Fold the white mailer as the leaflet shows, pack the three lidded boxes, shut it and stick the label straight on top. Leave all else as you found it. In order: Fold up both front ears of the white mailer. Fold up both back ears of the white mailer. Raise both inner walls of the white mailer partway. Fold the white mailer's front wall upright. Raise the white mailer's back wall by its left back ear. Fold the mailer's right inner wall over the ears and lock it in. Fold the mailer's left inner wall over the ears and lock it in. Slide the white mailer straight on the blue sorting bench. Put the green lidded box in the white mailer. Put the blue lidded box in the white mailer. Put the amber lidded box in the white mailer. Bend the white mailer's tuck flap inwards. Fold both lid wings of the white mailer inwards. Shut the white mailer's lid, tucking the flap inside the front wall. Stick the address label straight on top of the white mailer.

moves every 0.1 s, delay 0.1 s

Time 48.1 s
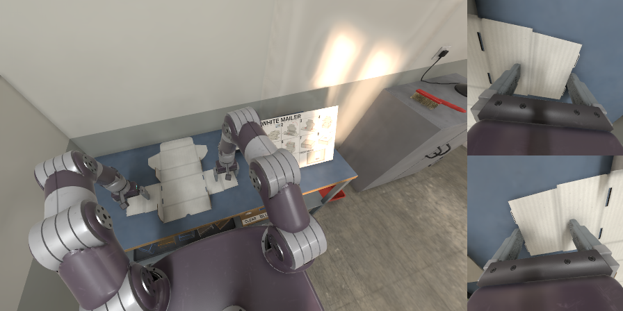C553 R490706370495600498405495470094e507586342 L385706337504600501405504471094e405589306 E482553

hold
R498499499
hold
R498496499 L503496500
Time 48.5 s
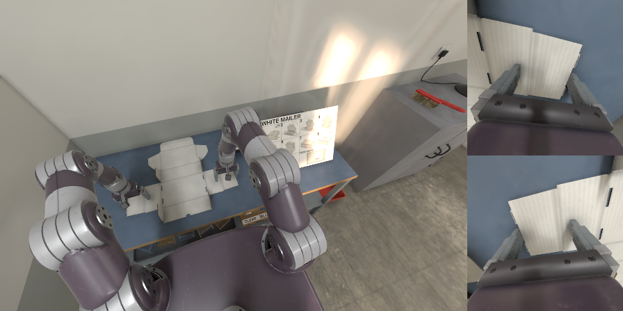C553 R490706370496600498405495470094e506586342 L385706337504600501405504471094e405589306 E482553

R499490499 L503491499501500498500
R498482499500500502500 L504483499
R495475498 L507475500
R492472496 L510472502
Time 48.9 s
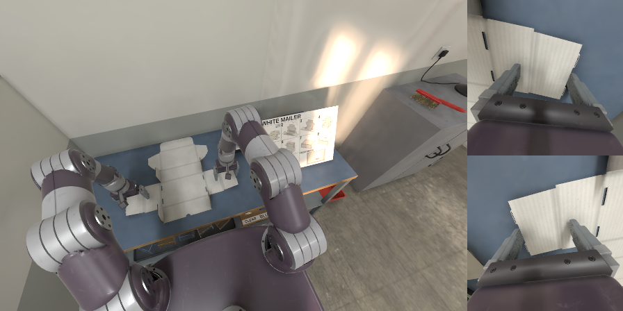C553 R490702370495600498405495470094e507583341 L385702337505600502405505470094e405586305 E482553

R489473495 L513473502
R488478496 L514478503
R488484496 L513484503
R487489496 L513491503
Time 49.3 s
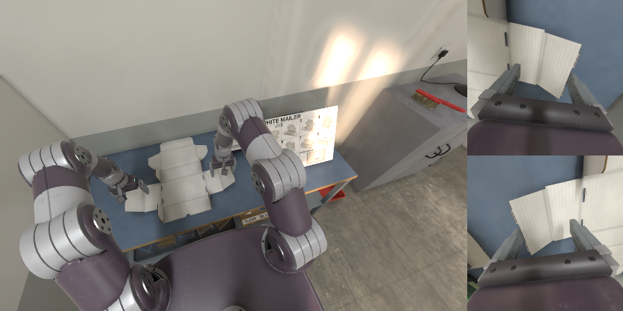C553 R485691369495600498405494470094e506575337 L389691339505600502405505470094e409577304 E482553

R487494495 L515494504
R484495494 L518495504
R480494493 L522494506
R483494494 L519494505
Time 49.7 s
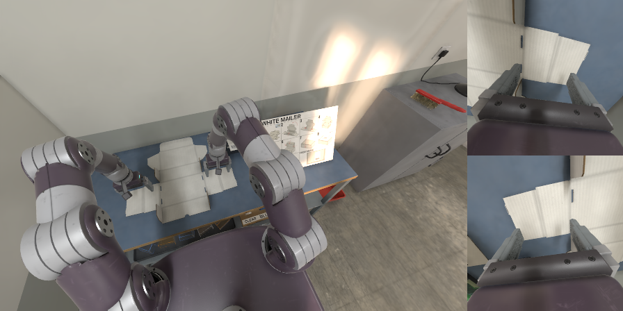C553 R479688367494600498405494470094e503573334 L396688341505600502405505471094e414574304 E482553

R492497497
hold
R501499499
hold
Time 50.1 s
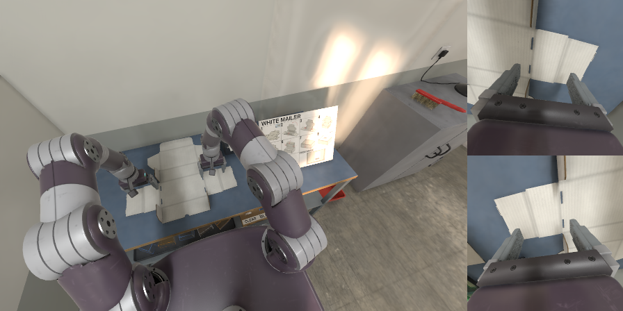C553 R474687365494600498405494470094e500573333 L400687342505600502405505470094e416573305 E482553

hold
hold
R501499499 L501498499
hold
R501499499
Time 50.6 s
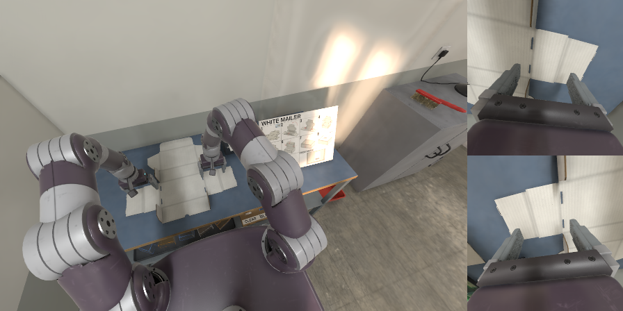C553 R474687365494600498405494470094e500572333 L400687342505600502405506471094e416573305 E482553

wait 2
R518502504 L483502494
R535505509500501500500 L465505489
R540507510500501499500 L459506486
R539509510 L460508487
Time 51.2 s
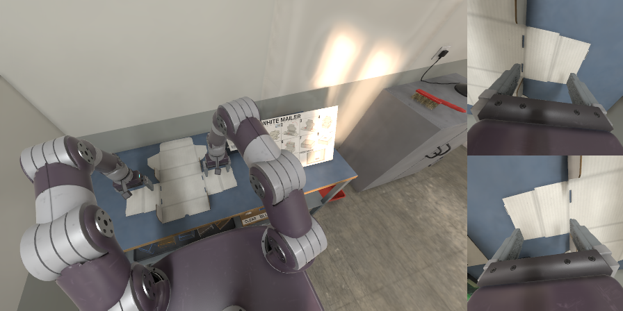C553 R481688367494600498405493471094e504572335 L393688340506600502405506471094e412575303 E482553

R533515508 L465514488
R523522505 L474521491
R502528499 L496528498
R486528495 L515530503
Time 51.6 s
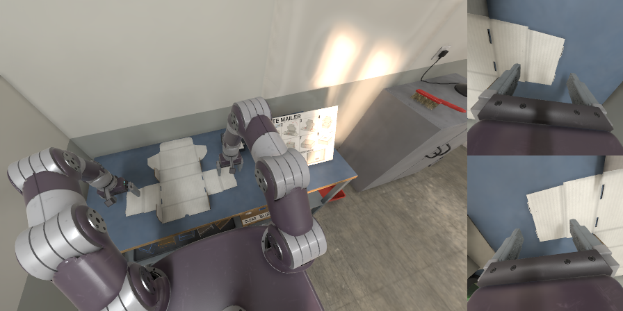C553 R495695371494600498404494471094e511577340 L378695336506600502405506471094e402582301 E482553

R488517495 L515519503
R496505497 L506506501500501501500
L502499499
hold
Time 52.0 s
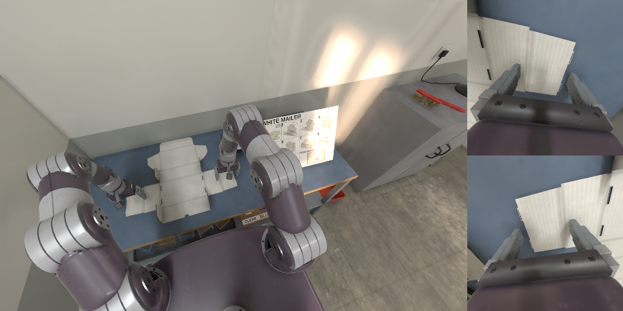C553 R491703369495600498404495471094e508584341 L382703337505600501404506471094e403588304 E482553

R500500500 L501499499
R500503500501500500500 L501503499
R500506500 L501506499500499501500
R499507499 L502506500
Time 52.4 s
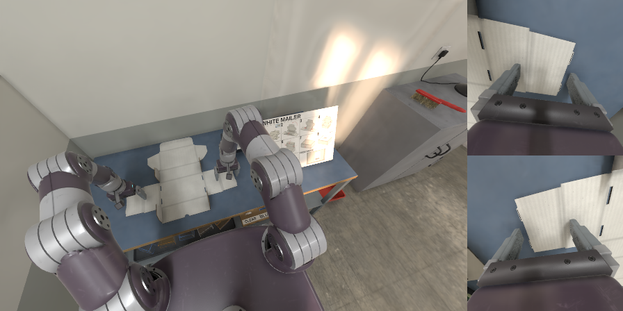C553 R491704370495600499404495471094e507585342 L382704337505600501404505471094e403589305 E482553

R499506499 L503505500
R498503498 L505502500
R496500498 L506500501
R495500497 L506499501
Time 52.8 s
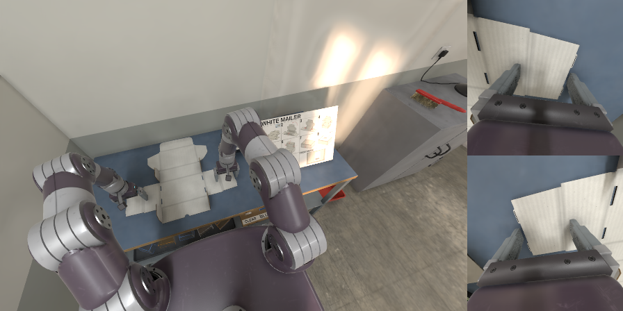C553 R490706370495600499404495471094e506586342 L383706337504600501405505471094e403590305 E482553

R496500498 L504499500
R497499498 L503498500
R497497499 L503496500500500499500
R498494499 L503495499
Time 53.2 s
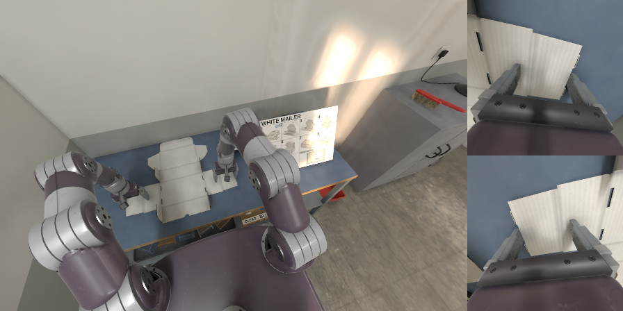C553 R489706369496600499404496471094e505586341 L384706337504600501405504470094e404590306 E482553

R498492499500500502500 L504493499501500498500
R498491498 L504491499
R498492499 L503492499
R500500500 L501500499
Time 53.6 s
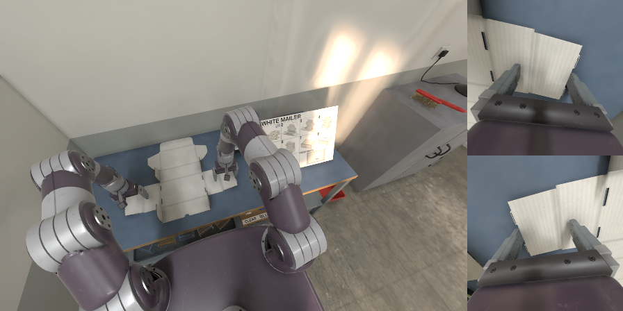C553 R489704369495600499404495471094e506584341 L384703337504600502405505471094e404587305 E482553

R502508500 L499509498
R501508500 L501509499500500500500
R499503499 L503503500
R499500498
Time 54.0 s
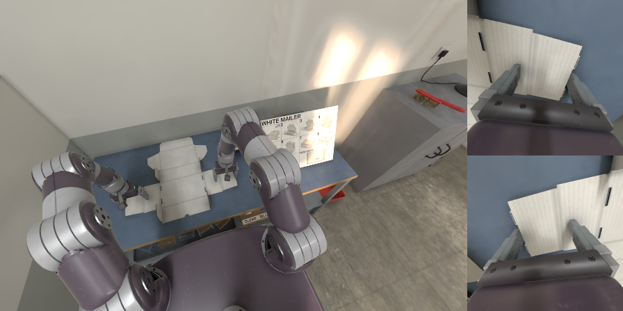C553 R489705369495600499404495471094e506586341 L384706337505600502405505471094e404589305 E482553

hold
L503499500
L503499500
R499498499 L503498500
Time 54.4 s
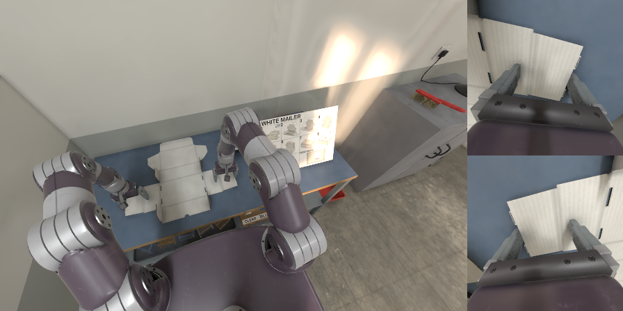C553 R489706369495600499404495471094e506586342 L384706337504600502405505471094e404589306 E482553

R499493499 L503494499500500499500
R498487499 L503487499500500498500
R496479498 L506479500
R494473497 L508473501
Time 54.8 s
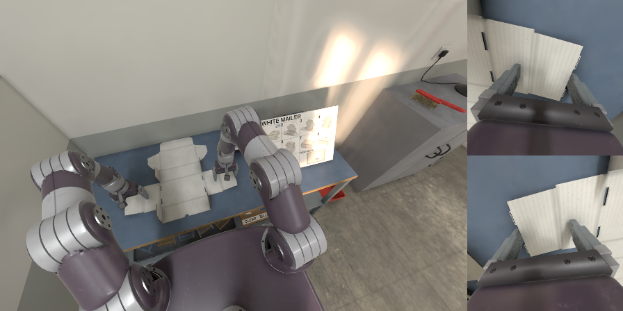C553 R489703369495600499404495471094e506584340 L384703337505600502405505471094e404587305 E482553

R491472496 L511472502
R489475496 L513475502
R488481496499500501500 L514481503
R488486496 L514487503
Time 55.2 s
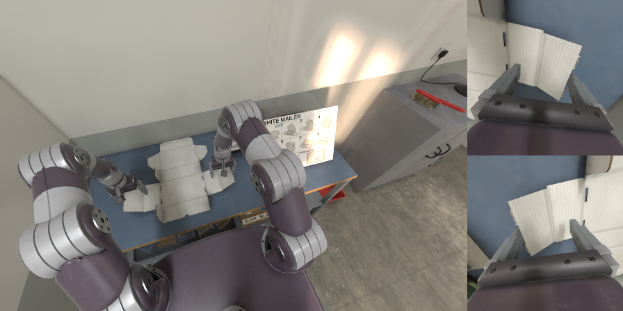C553 R485692368495600499404495471094e505575337 L388692339505600502405506470094e408578303 E482553

R487492496 L515493503
R484496495500500501500 L517496504
R480495493 L521496505
R479494493 L522494505
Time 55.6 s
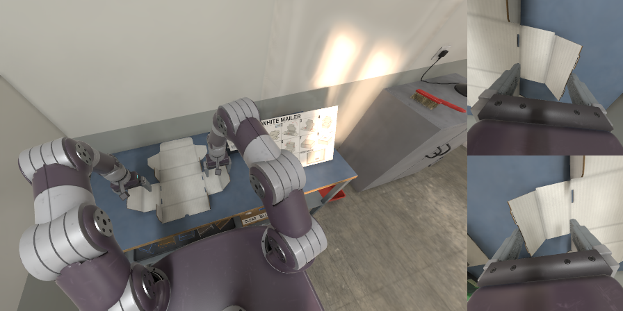C553 R479688367495600499404495471094e502573334 L393688340505600502405505470094e412575304 E482553

R487496495 L515495503
R496498497
hold
hold
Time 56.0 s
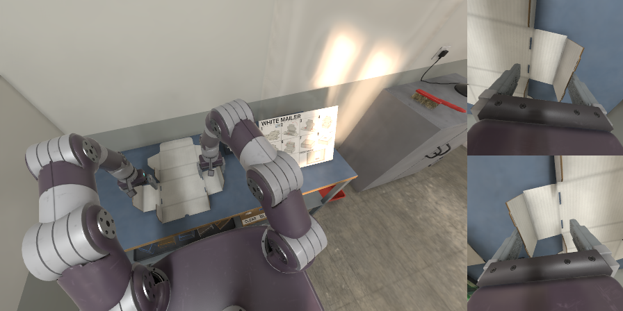C553 R473687365494600499404494471094e499572332 L399687342506600502405506471094e416573305 E482553

R514502503 L487501496
R527505507 L474505493
R530513509 L470513491
R529520508 L472520491
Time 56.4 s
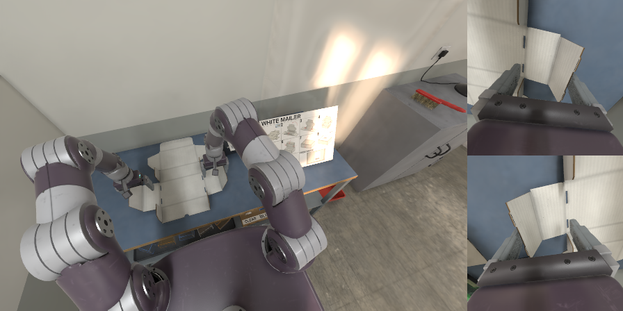C553 R479688366494600498405494471094e503573334 L394688341506600502405506471094e412575304 E482553

R522525506 L480525493
R513525503 L488524496
R503517500 L498517498
R495505497 L507506501
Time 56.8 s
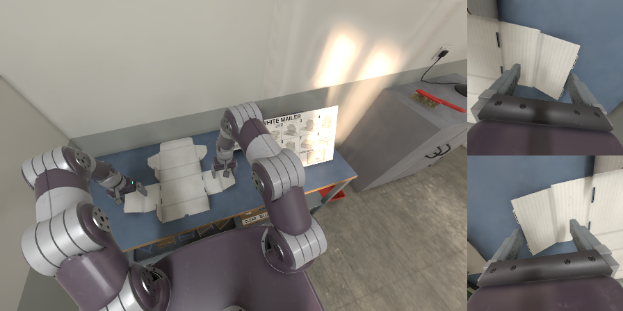C553 R488698369494600498405494471094e507580339 L385698338507600502405507471094e405584304 E482553

R491493495 L511492502
R490481495500500501500e494486496 L512481502501501500500e505494499
R487473495499500502500 L516473503501501498500
R483467495499500503496 L519467505501500497496
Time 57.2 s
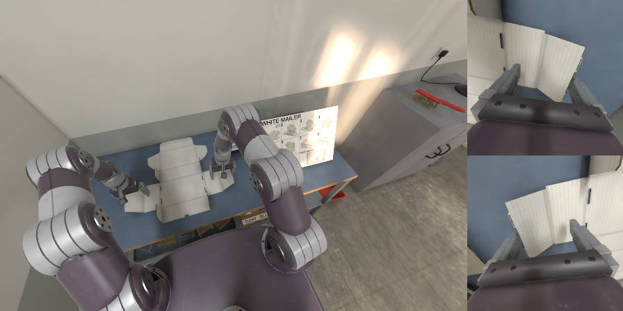C553 R485697368494600498404494471094e505579338 L388697339506600502404507471094e408583304 E482553

R480465493499500505500 L522465505501500495500
R476466492498500507487 L525466506502500494490
R473472491497500509500 L528471507503500491500
R471478490496500510490 L530478508503500489490
